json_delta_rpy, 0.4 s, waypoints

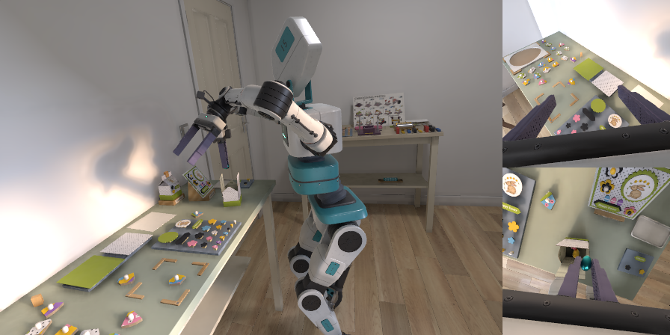R 424 -47 1029, 0 -1 -100, -10 -99 1, 22. L 517 272 1166, 67 37 -65, 54 -84 8, 128. Base. Camera 267 1195 1377, 3 -96 -29, -99 1 -12

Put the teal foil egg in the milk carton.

{"right": {"position": {"x": -9.8, "y": 30.1, "z": -70.0}, "rotation": {"roll": 0.4, "pitch": -0.1, "yaw": 0.3}, "grip": 0.16}, "left": {"position": {"x": 0.2, "y": -0.1, "z": 0.7}, "rotation": {"roll": 0.0, "pitch": 0.0, "yaw": -0.1}}}
